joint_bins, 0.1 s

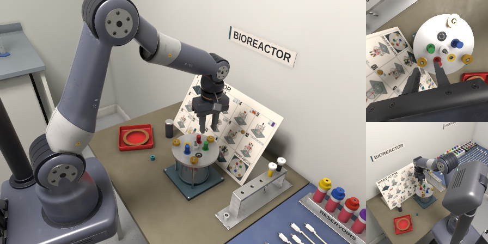R joints -7 35 82 0 63 99, 524 56 203, 0 0 -100, -100 4 0, 33. Torso joints 577. Base. Camera 132 -557 772, 35 72 -60, 91 -42 2

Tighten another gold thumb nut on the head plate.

126 123 136 128 125 87 77 128 128 128 128
